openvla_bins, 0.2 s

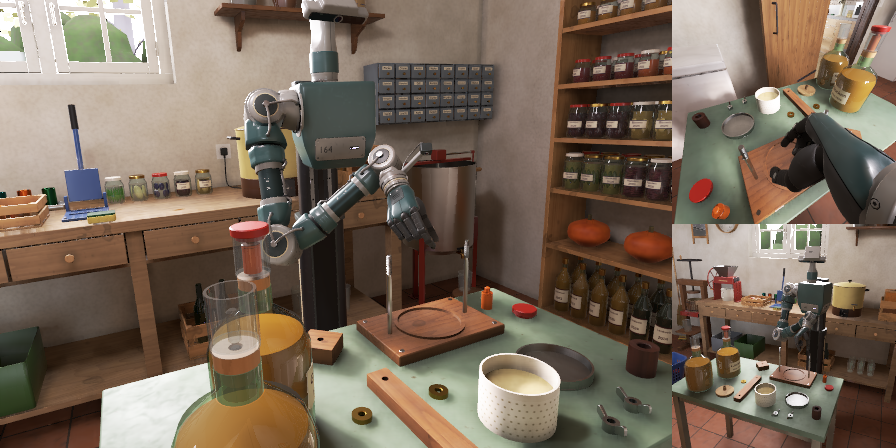R 208 33 956, 58 82 0, -33 24 -91, 21, tips 15 22 124, 15 72 126, 6 44 74, -10 40 66, -22 39 60. Base. Camera 455, -4 -97 -24

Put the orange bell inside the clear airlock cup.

152 140 154 127 116 125 54 128 128 128 128 128 128 128 128 128 128 128 128 128 128 128 128 128 128
